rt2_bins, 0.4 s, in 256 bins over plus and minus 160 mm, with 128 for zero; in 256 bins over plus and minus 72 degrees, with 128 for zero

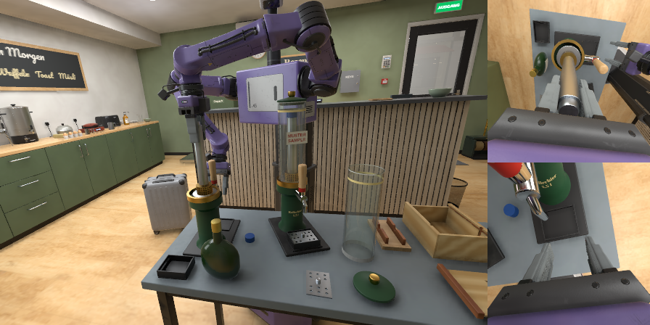R 400 -55 122, 39 23 -89, 50 -87 -1, 56. L 537 56 385, 0 0 -100, -89 -45 0, 32. Base. Camera 924 621 498, -69 -67 -29, -68 73 -7

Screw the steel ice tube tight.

0 128 128 128 128 128 128 103 128 128 128 128 128 41 254 128 128 128
